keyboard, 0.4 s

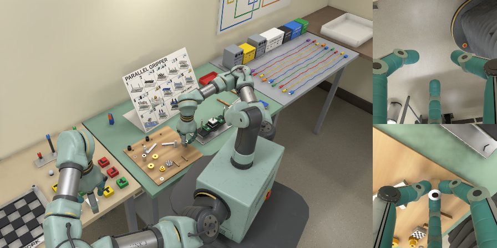R 28 1091 1067, 0 100 0, 68 0 -73, 12, tips 0 -14 146, 12 7 146, -12 7 146. L -262 832 562, 0 100 0, 55 0 84, 50, tips 0 33 147, 29 -16 147, -29 -17 146. Base. Camera 1130, 2 67 74, 100 -3 0

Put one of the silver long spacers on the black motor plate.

R> d6 r65 w6 e1 x12
